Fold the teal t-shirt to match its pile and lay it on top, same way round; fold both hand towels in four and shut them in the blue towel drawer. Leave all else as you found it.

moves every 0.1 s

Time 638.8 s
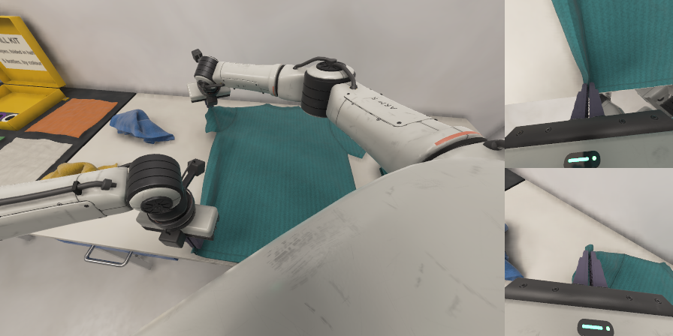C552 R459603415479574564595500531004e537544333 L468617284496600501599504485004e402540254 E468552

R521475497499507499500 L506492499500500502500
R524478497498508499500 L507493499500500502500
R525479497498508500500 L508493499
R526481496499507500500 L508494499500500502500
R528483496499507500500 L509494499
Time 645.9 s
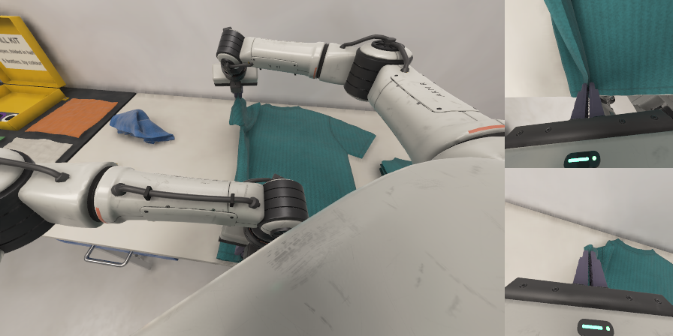C552 R490592412499577564600500502004e558538336 L494620280475597504596526486004e438540272 E468552

R535501495499509500500
R533501495499509500500
R531503496499509500500
R529506496498510500500
R528510496498510500500
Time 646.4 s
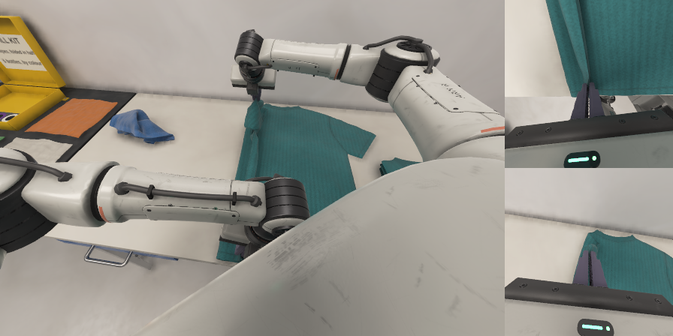C552 R507594409509578561599500484004e568538335 L494620280474597504596526486004e438540272 E468552

R528512496499509500500
R527513496499509500500
R526514497498510500500
R524515497498509500500
R523516496499508500500
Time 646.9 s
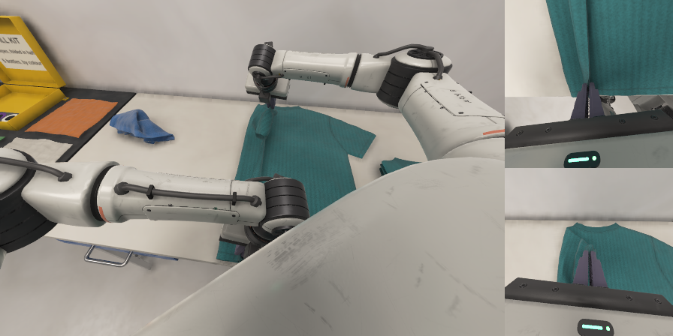C552 R522602407519580557595500468004e574541334 L494620280474597504596526486004e438540272 E468552

R521517496499507500500
R520519497499507500500
R519521498498506501500
R518522498498506501500
R517524497499507500500
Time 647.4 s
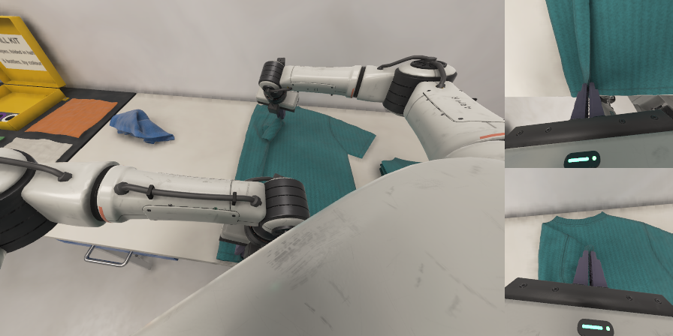C552 R532613406525582552590500456004e578544332 L494620280474597504595526486004e438540272 E468552

R515524497499506500500
R509515498
R503504500500501500500
R499500500
hold
